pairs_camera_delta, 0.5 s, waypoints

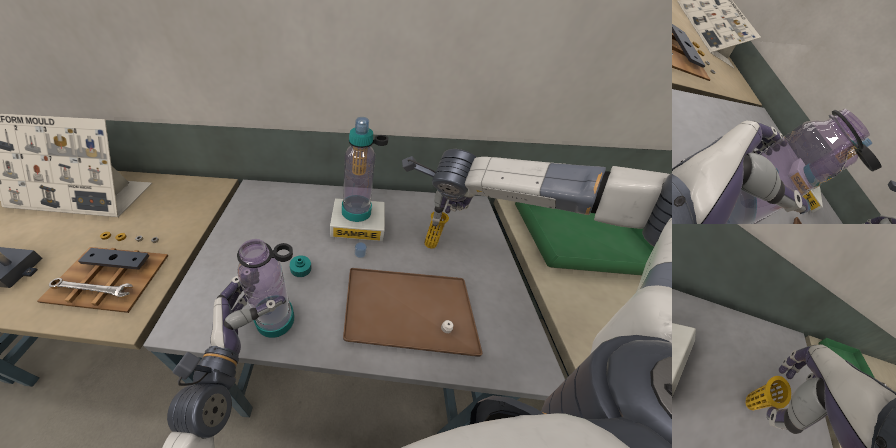R 281 -26 763, 0 72 69, 57 -56 59, 52, tips 15 14 124, 23 82 126, 6 81 125, -10 40 66, -21 40 59. L -148 128 582, 71 -51 49, 70 50 -50, 77, tips 16 3 126, 22 -89 127, 4 -89 126, -12 -90 122, -27 -89 109. Base. Head -25 44. Camera 632, 0 -72 -69

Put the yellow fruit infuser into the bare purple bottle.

R: position x=+0 y=+3 z=+3 grip=-13 thumb thumb_x=+0 thumb_y=+4 thumb_z=+0 index index_x=+0 index_y=-10 index_z=+0 middle middle_x=+0 middle_y=-7 middle_z=+0 ring ring_x=-1 ring_y=+0 ring_z=+0 little little_x=+0 little_y=-1 little_z=+0 | L: position x=+0 y=+3 z=+2 rotation rx=-0.4 ry=+0.2 rz=-0.1 grip=-15 thumb thumb_x=-3 thumb_y=-24 thumb_z=+2 index index_x=-1 index_y=+10 index_z=+0 middle middle_x=+0 middle_y=+11 middle_z=-1 ring ring_x=+0 ring_y=+5 ring_z=+0 little little_x=+0 little_y=+1 little_z=+0 | base forward=+0 left=+0 turn_left=+0.0
